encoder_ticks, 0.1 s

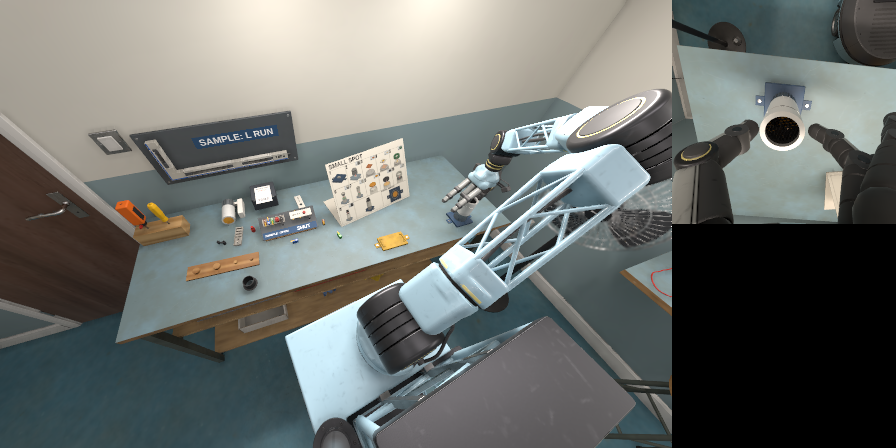R joints 89 49 37 88 -35 54 -125, 377 -679 137, -1 -1 -100, 9 100 -1, 68, tips 0 -47 175, 30 125 157, 0 44 178, -30 125 157. Torso joints 564. Base. Camera 8 170 858, 55 -27 -79, -43 -90 0
3058,2608,2472,3052,1649,2665,622,68,0,-47,175,30,125,157,0,44,178,-30,125,157,564,0,0,2048

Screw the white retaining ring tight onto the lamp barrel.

3091,2629,2527,3052,1599,2683,386,68,0,-47,175,30,124,157,0,44,178,-30,125,157,564,0,0,2048
